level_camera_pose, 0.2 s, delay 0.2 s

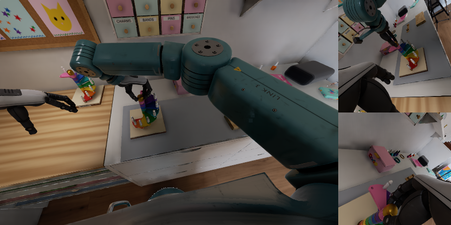R -121 341 352, 0 100 0, 85 0 53, 20, tips 14 28 124, 24 62 125, 6 62 125. L -371 305 212, 0 100 0, -68 0 -73, 96, tips 15 12 123, 21 -106 124, 4 -106 125. Base. Head -12 52. Camera 536, 0 79 62, 100 0 0
R470585338500600500585500553020t500500500i500500500m500500500 L407576303500600500432500427096t500500500i500500500m500500500 B500500500 E500500

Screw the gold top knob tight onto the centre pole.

R469585338500600499583501556026t500496500i500503500m500503500
